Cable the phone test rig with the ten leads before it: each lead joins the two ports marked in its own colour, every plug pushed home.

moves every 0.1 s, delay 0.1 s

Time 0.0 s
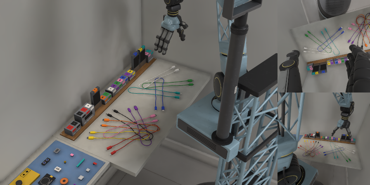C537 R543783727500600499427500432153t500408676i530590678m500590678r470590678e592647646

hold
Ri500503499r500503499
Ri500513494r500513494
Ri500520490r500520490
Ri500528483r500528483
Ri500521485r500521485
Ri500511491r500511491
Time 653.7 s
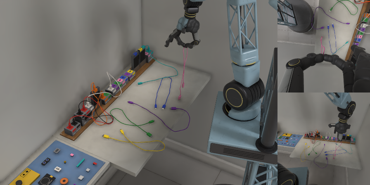C537 R560776708492600499410493542000t500489659i530594676m500507662r470594676e598642617

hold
R499496501
R497492504
R493488507e502501502
R489487511
R486489513
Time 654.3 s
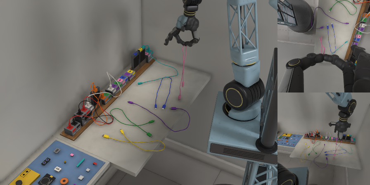C537 R558773710492600500410493542000t500489659i530594676m500507662r470594676e598643618

R484494514
R487503514
R492511512
R501516505
R509518499
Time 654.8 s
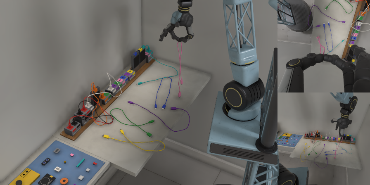C537 R552774717492600499410493542000t500489659i530594676m500507662r470594676e593645624

R514517495501499500500
R515517494501498500500
R515517493500497501500
R515517493500496501500
R514517494500495500500
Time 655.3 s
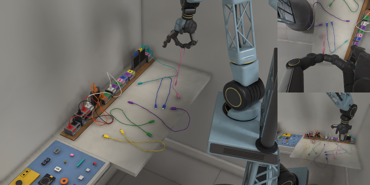C537 R559783714491600499408492539000t500489659i530594676m500507662r470594676e594645625

R513519495501494500500
R511520497501494501500
R510521498500494501500
R508521500500493501500
R506522501500493500500
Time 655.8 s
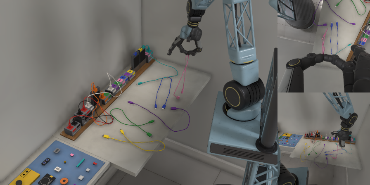C537 R565793713490600499405491529000t500489659i530594676m500507662r470594676e594647630

R506521504500494500500
R506520507500494501500
R506520510501494501500
R506519511501495501500
R506518513501496500500
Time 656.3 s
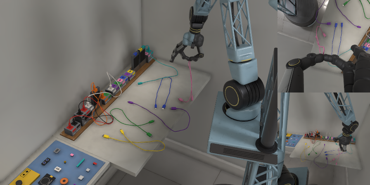C537 R568804716489599498402490518000t500489659i530594676m500507662r470594676e592651640

R506517514
R506516513500499500500
R505514513
R504510510
R503507506
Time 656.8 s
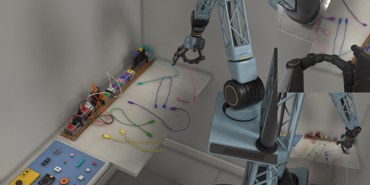C537 R571813723489599498402490514000t500489659i530594676m500507662r470594676e590655650

hold
hold
R500499500
hold
hold
hold
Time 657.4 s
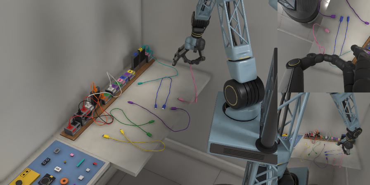C537 R572814724489599498402490515000t500489659i530594676m500507662r470594676e590656651

hold
R500497499
R499493499
R497488499
R496484499
R494483499
R493483499
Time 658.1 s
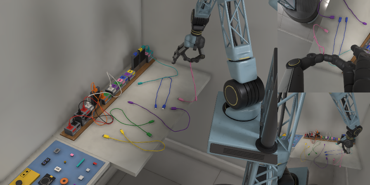C537 R571808723489599498402490514000t500489659i530594676m500507662r470594676e591653646

R492484500
R491485500
R489486500
R487487500
R485489501
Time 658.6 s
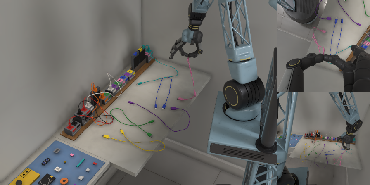C537 R566800723489599498402490514000t500489659i530594676m500507662r470594676e591651641

R484492502
R485495503
R485498503
R489500503
R493501502
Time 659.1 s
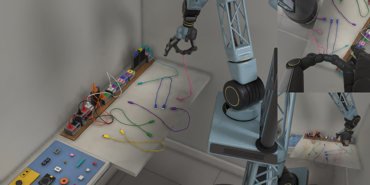C537 R558797725490599498402490514000t500489659i530594676m500507662r470594676e588652642

hold
R499499500
hold
hold
hold
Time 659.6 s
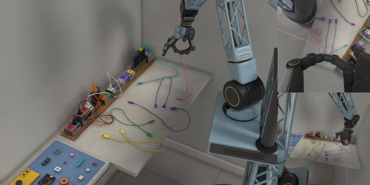C537 R557798725489599498402490515000t500489659i530594676m500507662r470594676e588652642

hold
hold
hold
hold
hold
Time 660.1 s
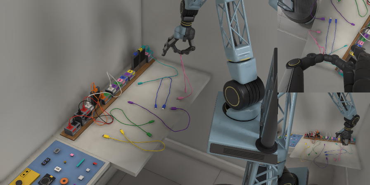C537 R557798725489599498402490514000t500489659i530594676m500507662r470594676e588652642

hold
hold
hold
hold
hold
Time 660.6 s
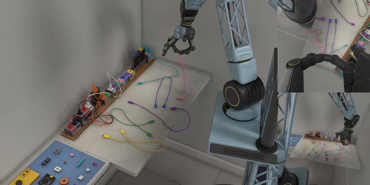C537 R557798725489599498402490514000t500489659i530594676m500507662r470594676e588652642

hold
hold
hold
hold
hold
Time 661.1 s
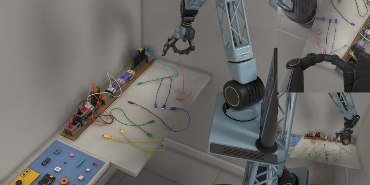C537 R557798725489599498402490514000t500489659i530594676m500507662r470594676e588652642

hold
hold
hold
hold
R496501503
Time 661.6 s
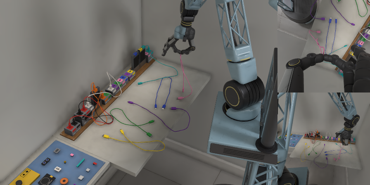C537 R557798725489599498402490514000t500489659i530594676m500507662r470594676e588652642

R492502506
R490507513
R491512518
R496517520
R501519519
